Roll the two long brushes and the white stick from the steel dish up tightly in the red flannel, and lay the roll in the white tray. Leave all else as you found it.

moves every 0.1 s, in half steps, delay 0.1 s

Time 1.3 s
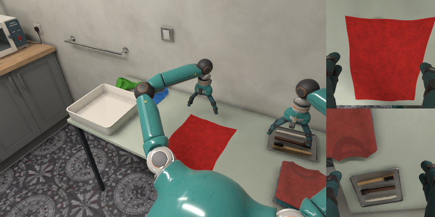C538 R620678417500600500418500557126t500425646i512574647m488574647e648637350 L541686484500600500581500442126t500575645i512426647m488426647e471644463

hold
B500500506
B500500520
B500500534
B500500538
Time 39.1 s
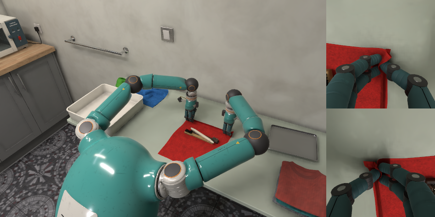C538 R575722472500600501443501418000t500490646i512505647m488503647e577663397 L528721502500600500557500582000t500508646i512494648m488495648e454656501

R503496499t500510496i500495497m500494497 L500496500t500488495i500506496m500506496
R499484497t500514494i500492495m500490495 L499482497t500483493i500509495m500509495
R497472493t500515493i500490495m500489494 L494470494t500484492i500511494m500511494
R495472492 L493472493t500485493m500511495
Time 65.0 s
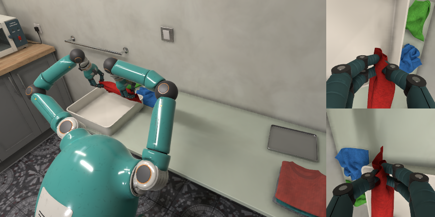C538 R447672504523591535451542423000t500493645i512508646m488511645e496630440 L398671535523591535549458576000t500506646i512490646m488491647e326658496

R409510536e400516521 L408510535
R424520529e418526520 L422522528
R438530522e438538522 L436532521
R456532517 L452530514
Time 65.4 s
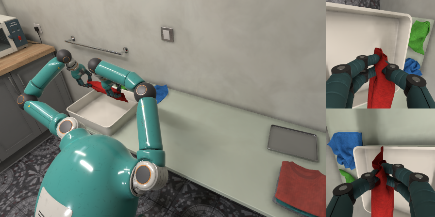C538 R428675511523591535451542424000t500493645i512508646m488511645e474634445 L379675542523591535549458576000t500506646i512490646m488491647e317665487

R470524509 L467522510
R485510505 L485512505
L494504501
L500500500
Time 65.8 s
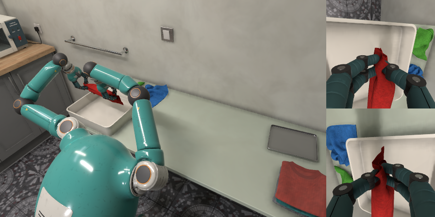C538 R422680512523591536451542424000t500493645i512508646m488511645e467639447 L373679543523591535549458576000t500506646i512490646m488491647e313668481

hold
hold
hold
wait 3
R498518499 L497518501503500499500
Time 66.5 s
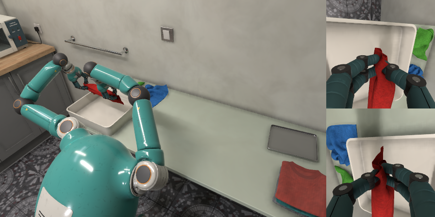C538 R422679513523591536451542424000t500493645i512508646m488511645e467639447 L373679543523591535549458576000t500506646i512490646m488491647e313668481

R496540499503500499500 L496540499504500498500
R493562500505500496500 L491562499504500498500
R493576500506500494500 L490576501507500497500
R497580508508500495500 L497578508509500494500
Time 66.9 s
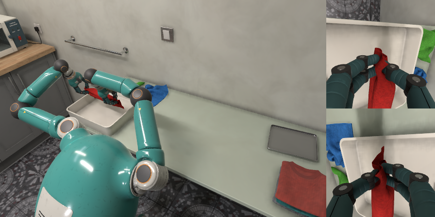C538 R421690513524589538452545425000t500493645i512508646m488511645e468642449 L372690543524589538549455575000t500506646i512490646m488491647e310670476

R507574519509500494500e504528512 L505574518510500492500e487520472
R516568527512500493500e502524511 L515568529512500493500e494516487
R521562533512500493500 L521560533512500493500e500508500
R527548539512500493500 L525548538512500493500
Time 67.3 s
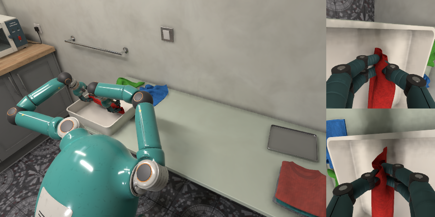C538 R423706517529585545454553428000t500493645i512508646m488511645e469648452 L375705548528585544546447571000t500506646i512490646m488491647e307674470

R529534543510500495500 L527534544512500493500
R528524542509500494500 L525526542509500494500
R525520538506500494500 L525520538508500495500
R515518524505500496500 L515518524
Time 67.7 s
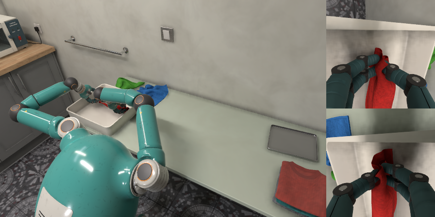C538 R429713527532580550457560432000t500493645i512508646m488511645e470654454 L380713557532580550543440567000t500506646i512490646m488491647e309673474

R506520509 L506520509504500498500
R499520497 L498518499
R495516492 L494516491e495510490
R492510487 L492512487e493512486
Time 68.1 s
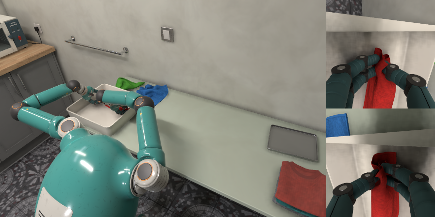C538 R430717528533579552458561433000t500493645i512508646m488511645e470657455 L382717559533579552543438566000t500506646i512490646m488491647e310672475

R489506483 L488508485e492512483
R491504485 L488504485
R493504488 L493504488
L496502495
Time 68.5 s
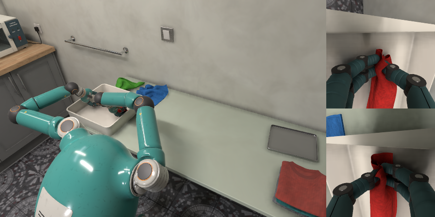C538 R428719525533579552458562433000t500493645i512508646m488510645e469657455 L380718556533578552543438566000t500506646i512490646m488491647e308674472

hold
hold
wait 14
R500500500i500489495m500492497 Lt500484491i500512495m500513494
R500498500t500503496i500498498m500500499 L498500499497500501500t500495495i500502498m500503497
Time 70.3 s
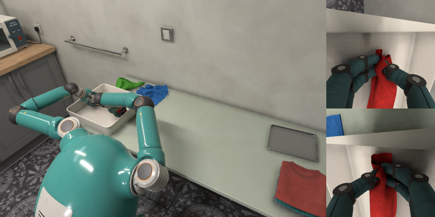C538 R428719525533579552458561433000t500493645i512508646m488510645e469657455 L379718556533579552543438566000t500506646i512490646m488491647e308674471

R500496500499500502500t500484500i500515500m500514501 L498498499t500516499i500486500m500486500
R500496500t500473501i500525501m500523502 L500496500499500502500t500528500i500477500m500476500
R498496499499500502500t500472502i500525501m500523502 L500494500498500503500t500530501i500476501m500475501
R498494499496500502500t500483500i500516500m500514500 L500494500t500518500i500485500m500484500
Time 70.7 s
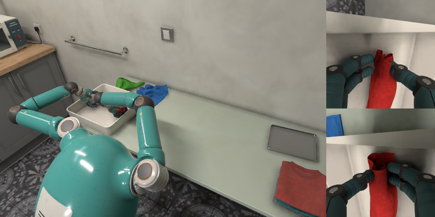C538 R428718525532580551457560433039t500471646i512527647m488527647e470657455 L379717556532580551543440567038t500529646i512473646m488474646e308674472

R499492497496500502500t500494500i500508500m500508500 L498494499496500502500i500491500m500490500
R499490497495500504500i500505500m500505500 L498492496493500503500t500501500i500493500m500492500
R496478495492500505500m500502500 L495480492492500505500m500494500
R495466492488500507500i500501500m500499500 L495466492488500507500i500499500m500499500
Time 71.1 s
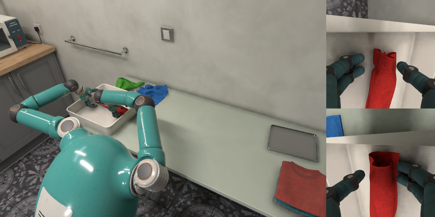C538 R427716524531582548456557431053t500465646i512535646m488535647e470656455 L379716555531582548544443569054t500536645i512465646m488465646e309673473

R495450492483500511500i500499500m500499500e500478493 L496448495483498511500i500502500m500502500
R498434496480500513500e494476491 L498434499480498513500
R499414502476500515500e479476489 L502414501476500515500
R502404504473500516500 L502404504474500519500
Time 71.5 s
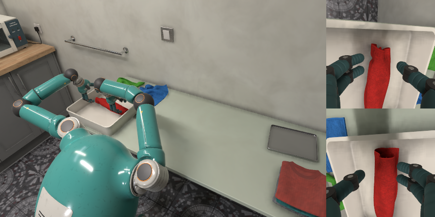C538 R426703523523590536451543424052t500465646i512535646m488534647e470652453 L378703554523590537548457576053t500535646i512466646m488465646e312669479

R502416504476500515500 L503416502476500515500
R503442502483500511500 L503440502483500511500
R502470501492500505500 L501468503491500506500
hold
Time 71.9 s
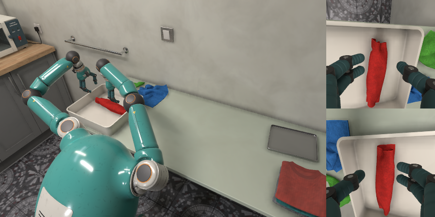C538 R427687523514597522448526418052t500465646i512534646m488534647e458649450 L378687554514597522552474581053t500535646i512466646m488465646e322662493

hold
hold
hold
R500500500
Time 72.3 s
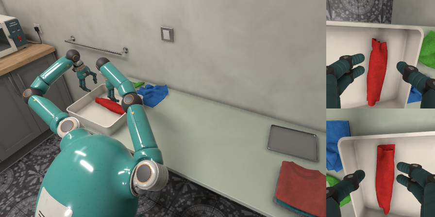C538 R427687523514597522448526418052t500465646i512534646m488534647e458650450 L378687554514597522552474581053t500535646i512466646m488465646e322662493

hold
hold
hold
hold
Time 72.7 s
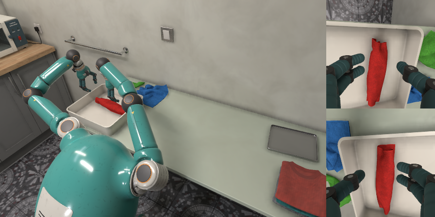C538 R426687523514597522448526419052t500465646i512534646m488534647e458649450 L378687554514597522552474581053t500535646i512466646m488465646e322662493

done
